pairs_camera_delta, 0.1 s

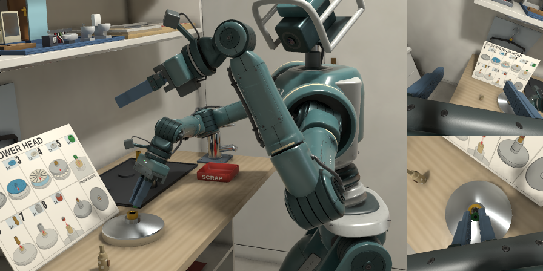R -181 175 1404, -42 91 -3, -49 -20 85, 15. L -123 -78 956, -85 40 34, 24 -28 93, 110. Base. Camera 606, -4 -97 -25

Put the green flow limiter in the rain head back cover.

R: position x=-8 y=+10 z=-2 rotation rx=+0.0 ry=+0.0 rz=+0.1 grip=-4 | L: position x=+0 y=+0 z=+0 | base forward=+0 left=+0 turn_left=+0.0
